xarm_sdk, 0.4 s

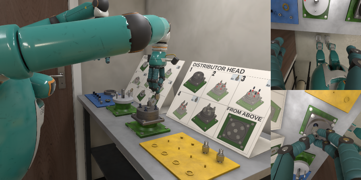R 565 -87 174, -3 -1 -100, -90 -44 4, 0, tips 0 -10 145, 12 11 148, -12 2 144. L 432 173 275, 0 0 -100, 0 -100 0, 126, tips 0 75 145, 12 -74 147, -12 -74 147. Base. Camera 109 -726 355, 48 85 -23, 87 -49 2
right.set_servo_cartesian([564.6, -87.2, 173.9, 177.9, 0.2, -63.9])
right.set_gripper_position(0)
right.move_thumb(0.0, -9.7, 145.0)
right.move_index(11.5, 10.6, 147.6)
right.move_middle(-11.5, 1.9, 144.2)
left.set_servo_cartesian([432.0, 172.5, 274.8, -179.8, 0.0, 0.1])
left.set_gripper_position(850)
left.move_thumb(0.0, 75.1, 145.4)
left.move_index(11.5, -74.1, 146.5)
left.move_middle(-11.5, -74.1, 146.5)
base.move(0.0, 0.0, 0.0)

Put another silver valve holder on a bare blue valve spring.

right.set_servo_cartesian([563.7, -85.0, 161.0, 176.7, -0.2, -66.3])
right.move_thumb(0.0, -3.5, 142.3)
right.move_index(11.5, -0.3, 143.4)
right.move_middle(-11.5, 1.8, 144.0)
left.set_servo_cartesian([431.8, 172.7, 274.8, -179.8, 0.0, 0.1])
